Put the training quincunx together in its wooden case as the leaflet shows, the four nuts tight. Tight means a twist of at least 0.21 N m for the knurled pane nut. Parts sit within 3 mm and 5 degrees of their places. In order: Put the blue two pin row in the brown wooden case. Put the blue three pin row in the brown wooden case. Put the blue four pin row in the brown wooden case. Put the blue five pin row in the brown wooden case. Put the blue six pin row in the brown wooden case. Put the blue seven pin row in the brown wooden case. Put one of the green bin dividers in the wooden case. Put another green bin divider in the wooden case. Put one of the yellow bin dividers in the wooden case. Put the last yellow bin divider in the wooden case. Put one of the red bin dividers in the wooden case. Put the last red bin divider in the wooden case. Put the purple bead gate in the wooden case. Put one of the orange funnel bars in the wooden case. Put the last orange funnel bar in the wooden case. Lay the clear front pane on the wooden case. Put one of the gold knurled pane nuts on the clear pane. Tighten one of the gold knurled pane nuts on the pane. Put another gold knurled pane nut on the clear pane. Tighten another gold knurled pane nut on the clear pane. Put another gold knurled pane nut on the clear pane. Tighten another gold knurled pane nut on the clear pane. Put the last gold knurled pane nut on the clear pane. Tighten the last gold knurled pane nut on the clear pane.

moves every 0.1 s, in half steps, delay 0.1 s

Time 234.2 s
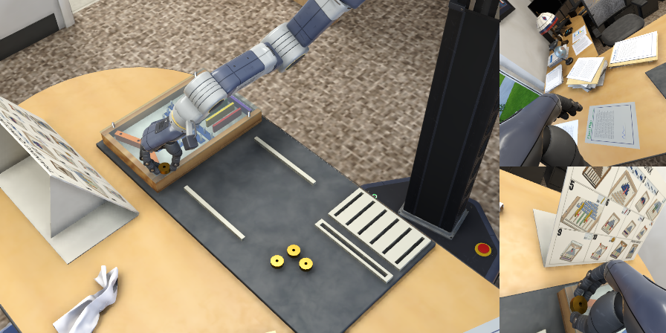C549 R441779490500600499401501513019t515528624i524562625m507563625r490543555l478542551e511748552 L624694407500600500558500582096t515512623i521394624m504394625r487393622l472396602e689702428

R503500503503614500500
R501500501503612500500
R501500501501608499500
R501500501501602499500t502515497i499496499m499491497
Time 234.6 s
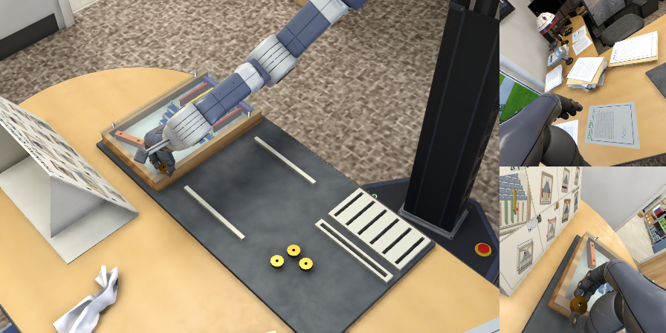C549 R441779490500600500445500583019t515527624i523562625m507562625r490543555l478542551e503740532 L624694407500600500558500582096t515512623i521394624m504394625r487393622l472396602e689702428

R503500500501584499500t501506499i500498500m499496499
R503500500500558500500t501500500i500501500m500501500
R503500500500516500500t500498500i500502500m501502500
R501500499499476499500t500497500i500503500m501503500e502514520
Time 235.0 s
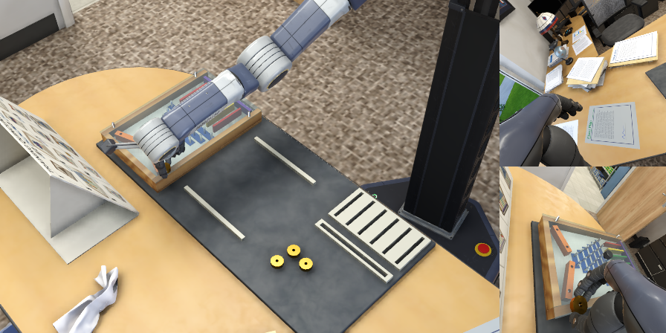C549 R441779490500600500495500600022t515526624i524563625m507564625r490543555l478542551e499728516 L624694407500600500558500582096t515512623i521394624m504394625r487393622l472396602e689703428

R500500500499442499500t500496500i500504500m500503500
R501498501500414500500t500496500i500507500m500506500r500498504l500499503
R503498503500400500500t500498500m499506500
R501500501500394500500i500503500m499504500r500498507l501498506e527550595
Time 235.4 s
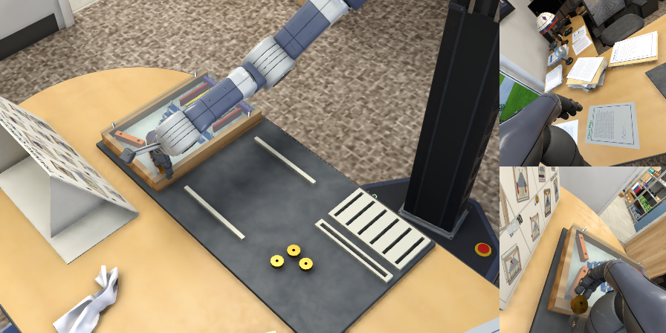C549 R441779489500600500447500585032t515522624i524569625m507569625r490542558l478541552e502737526 L624694407500600500558500582096t515512623i521394624m504394625r487393622l472396602e689702428

R501500501500390500500r500500504l501499503
R503500500500390500500r500500504
R501498501500390500500r500500502l500500502e536524584
R501498501499390499500r500500502
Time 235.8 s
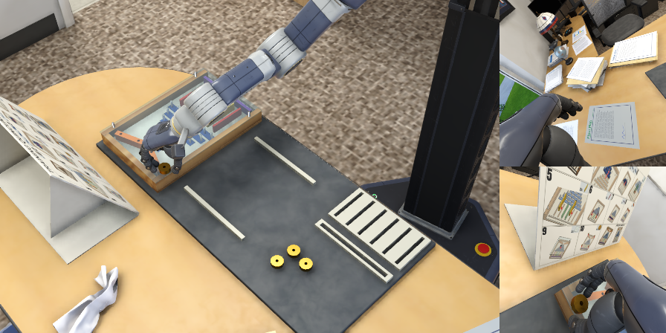C549 R441779489500600501401500517034t515522624i524571625m506572625r490541563l479539556e509747546 L624694407500600500558500582096t515512623i521394624m504394625r487393622l472396602e689703428

R500498503497392500500r500500502e515500568
R500498503497396500500l500500502
R498498504499400499500r500499501
R498500504499404499500r500499501
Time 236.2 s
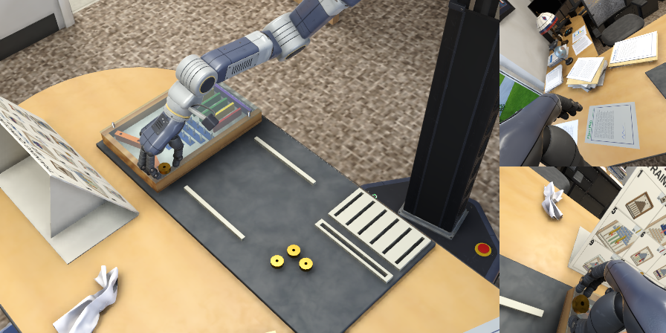C549 R442779489500600501420501439034t515522624i524571625m506572625r490541565l478539559e512747561 L624694407500600500558500582096t515512623i521394624m504394625r487393622l472396602e689703428

R498498504497404500500
R497498503497402500500l501500500
R497496503499400499500t500503500i500496500m500497500
R499496501499398499500t500505500i500495500m500495500
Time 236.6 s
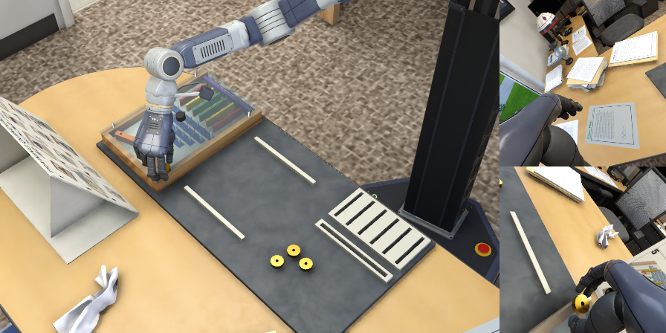C549 R441780490500600501483501401034t515522624i524571625m506572625r490540566l479539559e504739564 L624694407500600500558500582096t515512623i521394624m504394625r487393622l472396602e689703428

R499496501499398499500i500495500m500495500
R500494500499416499500t500504500i500495500m500495500
R501494499497442500500t500504500i500495500m500495500
R501496501499468501500t500501500i500494500m500495500
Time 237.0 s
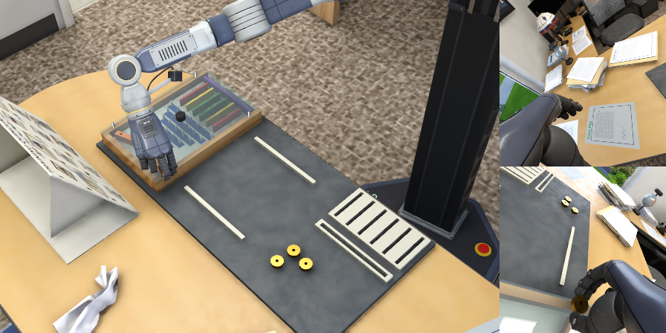C549 R441779490500600500549500413023t515527624i524565626m506566625r490540566l479539559e490725551 L624694407500600500558500582096t515512623i521394624m504394625r487393622l472396602e689703428

Ri500498500m500499500
Rt500508498i499496498m500497498r500500499l500500499
Rt501515496i499493497m500494497r500500497l500500497
Rt501518495i498491497m500492496
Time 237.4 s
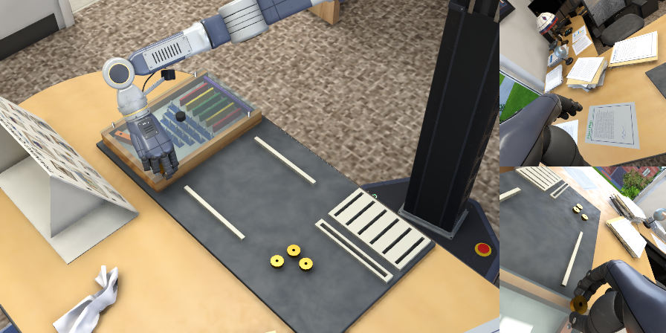C549 R441779490500600500557500418021t515528624i524564626m506564625r490540566l479539559e488722547 L624694407500600500558500582096t515512623i521394624m504394625r487393622l472396602e689703428

Rt501516495r500500497l501500497
R501498501500506500500t501516495i498490497m500492497r500500497l501501498
R501498501500524500500r500500497l501501498e508512528
R501498501500548500500r500500497l500500498
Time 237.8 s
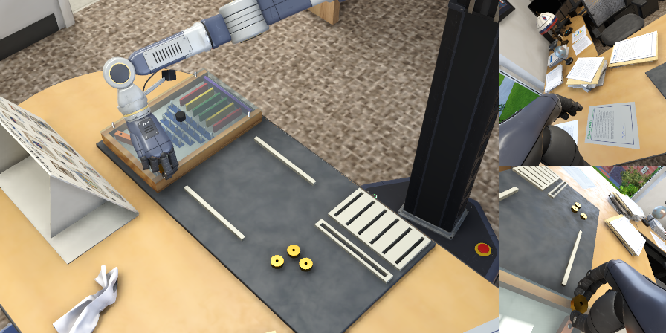C549 R441779490500600500553500415019t515529624i524563625m506564625r490540562l479540555e489722547 L624694407500600500558500582096t515512623i521394624m504394625r487393622l472396602e689702428

R501500501500574500500
R501500501500594500500r500501497l500500498
R501500501500600500500
R501500501500600500500
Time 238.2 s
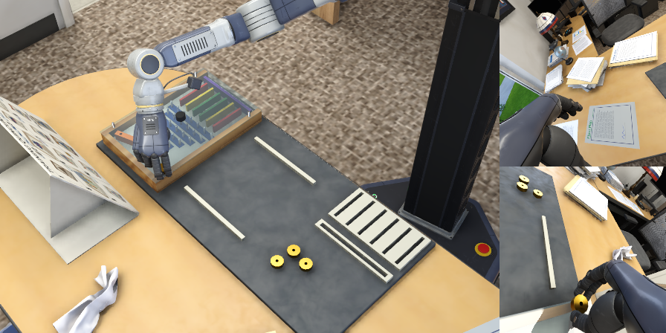C549 R441779490500600500496500400019t515530624i524563625m506564625r490540558l479540553e498733561 L624694407500600500558500582096t515512623i521394624m504394625r487393622l472396602e689702428

R503500500500598500500m500491497r499501498l500501499e549542522
R503500500500598500500
R501500501500598500500
R501500501500598500500r500502499l500501499
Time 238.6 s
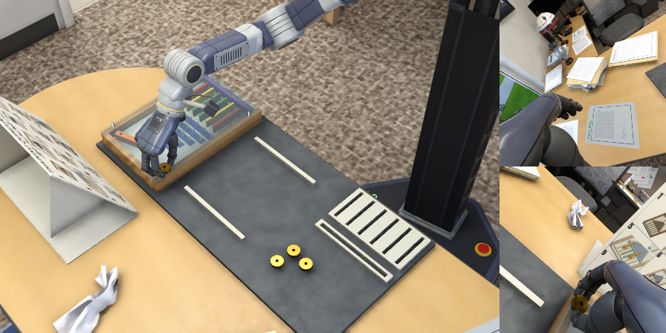C549 R441779490500600500428500430019t515529624i524563625m506564625r490541556l478541552e509743566 L624694407500600500558500582096t515512623i521394624m504394625r487393622l472396602e689703428

R501500501501602499500
R501500501501608499500e486502436
R501500501503610500500
R501500501503612500500
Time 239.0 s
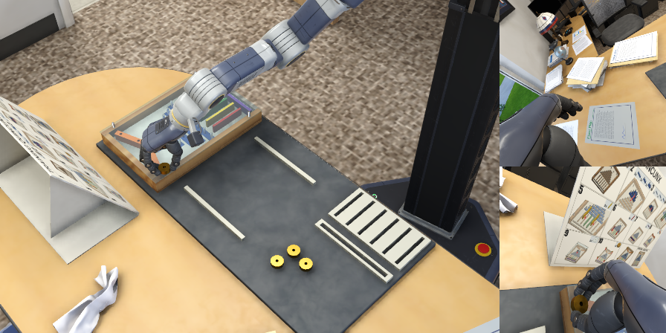C549 R441779490500600499400500502019t515529624i524563625m506564625r490543556l478542551e511747555 L624694407500600500558500582096t515512623i521394624m504394625r487393622l472396602e689702428

R501500501501612499500e457466406
R501500501501612499500
R501500501501610499500
R501498501501606499500t504517496i498492498
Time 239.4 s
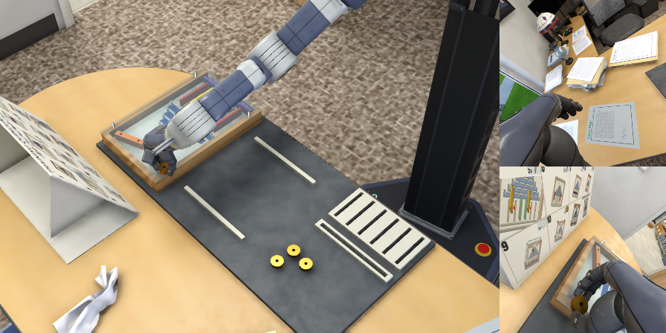C549 R441780490499600499436500576019t514529624i524562625m506563625r490543556l478542551e504741536 L624694407500600500558500582096t515512623i521394624m504394625r487393622l472396602e689703428

R501498501501594499500t503511498i499495499m500495498
R503498500500572497500t501503500i500499500m500499500
R503498500499542499500t500499500i500501500m500501500
R503498500500500500500t500498500i500502500m500502500
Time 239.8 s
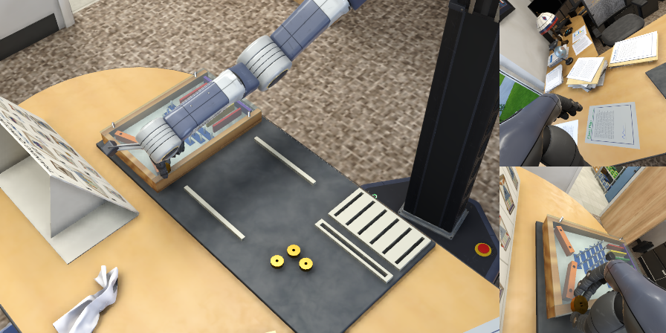C549 R441779490500600500489500599020t514528624i524563626m506564626r490543556l478542551e499729517 L624694407500600500558500582096t515512623i521394624m504394625r487393622l472396602e689702428

R503498500500460500500t501497499i500503499m500503499e505530534
R501500501499428499500t501495499i500506499m500506499r500499501l500500501
R501500501499408499500t501496500i500506500m500506500r500498504l500498504
R503500503500398500500m500504500l500499503
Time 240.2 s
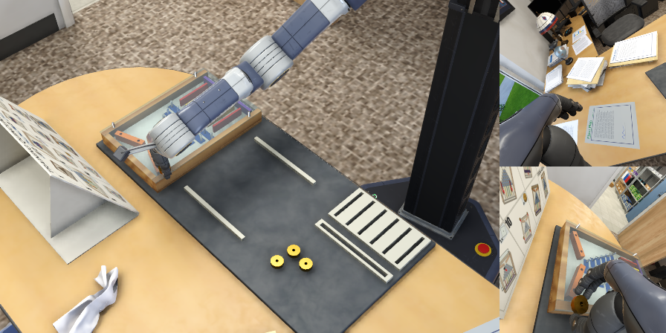C549 R441779489500600499457501590030t514524624i524568625m506570625r490542556l478542551e500734524 L624694407500600500558500582096t515512623i521394624m504394625r487393622l472396602e689703428

R503500503500392500500m500501500r500499506l501498505e529546597
R503500500500390500500r500499505l500500503
R503500500500390500500r500499504l500500503e535530589
R501498501500390500500r500500502l500500502
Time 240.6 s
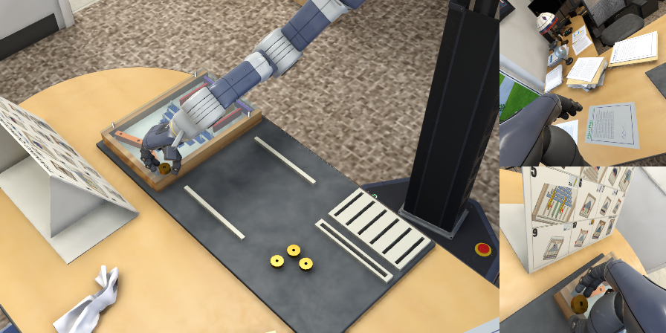C549 R441780490500600500408500539034t515522624i524571626m506572625r490540563l478540556e507745544 L624694407500600500558500582096t515512623i521394624m504394625r487393622l472396602e689702428

R501498501500390500500r500500502e525506573
R500498503497394500500r500500502
R498498504497398500500l501500501
R498500504499402499500
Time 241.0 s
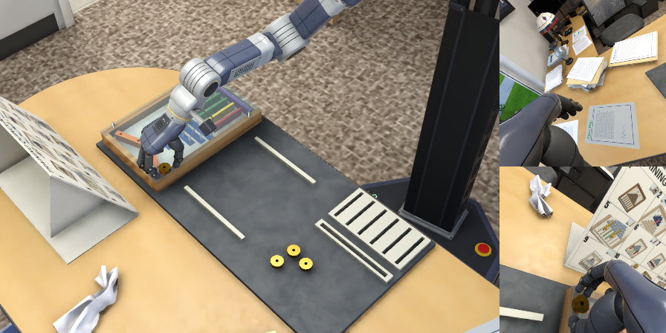C549 R441779489500600501414501449034t515522624i524571626m506572625r490540566l478540558e512747560 L624694407500600500558500582096t515512623i521394624m504394625r487393622l472396602e689702428

R498500504499404499500
R497498503499402499500l500499501
R497496503499402499500
R499496501499400499500t500505500i499494500m500495500
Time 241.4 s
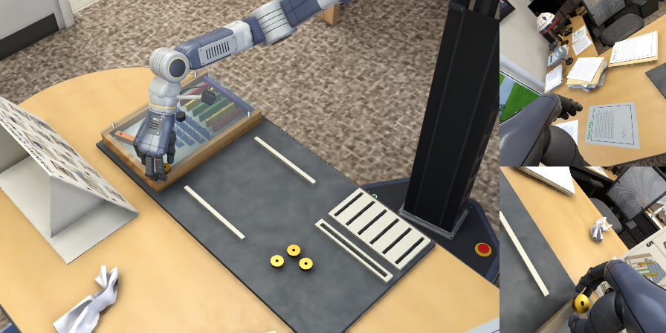C549 R441780490500600502472501404034t515522624i524571626m506572625r490540566l479539559e505739565 L624694407500600500558500582096t515512623i521394624m504394625r487393622l472396602e689703428

R499496501499400499500
R500494500497404500500i500494500m500495500
R500494500497426500500t500504500i500494500m500495500
R500496500499452499500t500504500i500494500m500495500
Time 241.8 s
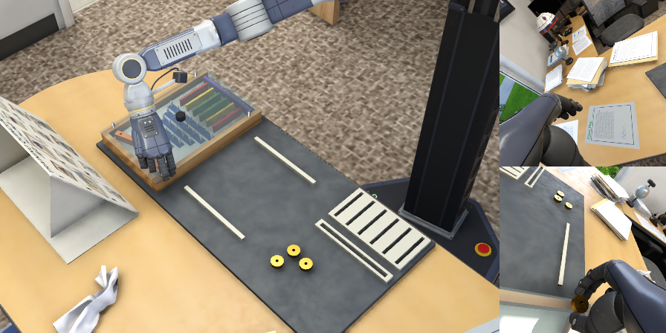C549 R441780490500600500543500410024t515527624i524565626m506566625r490540566l478539560e492727554 L624694407500600500558500582096t515512623i521394624m504394625r487393622l472396602e689703428

R501496501500476500500t500499500i500499499m500495500
R501498501500492500500t500504499i499496499m500499500
Rt500512497i499493498m500497498r500500497l501501498
Rt500516496i499491498m500495497
